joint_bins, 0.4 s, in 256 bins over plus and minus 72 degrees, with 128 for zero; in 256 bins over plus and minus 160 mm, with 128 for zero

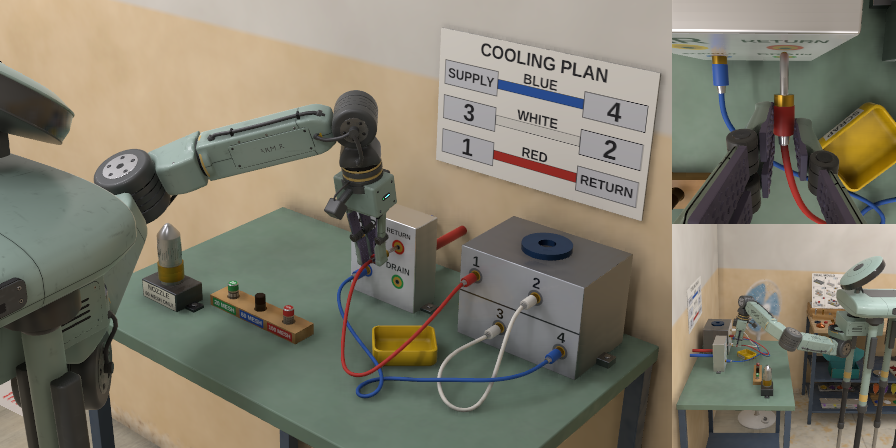R joints -35 106 73 90 -97 -100 -53, 776 -115 129, 20 -2 -98, -9 -100 0, 14. Torso joints 582. Base. Camera -546 -1005 917, 73 54 -42, 59 -81 0

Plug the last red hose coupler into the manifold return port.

130 128 129 125 129 128 130 1 128 128 128 128
